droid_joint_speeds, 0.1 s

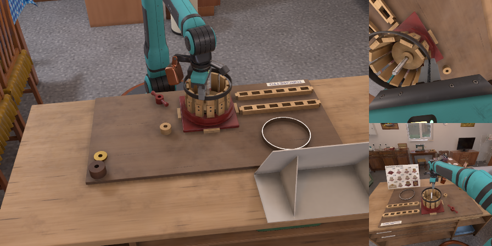R joints -21 -3 103 1 82 126, 580 200 166, -3 1 -100, 97 -26 -3, 3. Camera 1721 183 1049, -75 -3 -66, 0 100 -4

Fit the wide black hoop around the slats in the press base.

[0.00, 0.00, 0.00, 0.00, 0.00, 0.00, 1.00]
